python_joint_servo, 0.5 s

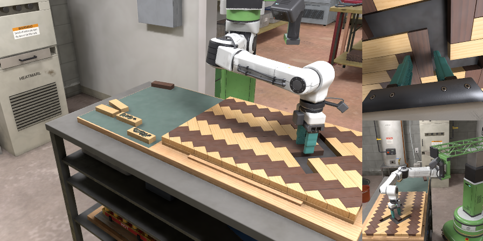R joints 16 99 -96 68 -80 88 -54, 879 205 68, 0 0 -100, 97 26 0, 46. Torso joints 325. Base. Camera 1833 -20 618, -88 -15 -45, -16 99 -2
arm.servo_j([0.286, 1.721, -1.672, 1.187, -1.394, 1.536, -0.942])
arm.gripper.move(0.046)
torso.move(0.325)
base.move(0.000, 0.000, 0.000)

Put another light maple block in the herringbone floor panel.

arm.servo_j([0.419, 1.758, -1.645, 1.332, -1.373, 1.546, -0.862])
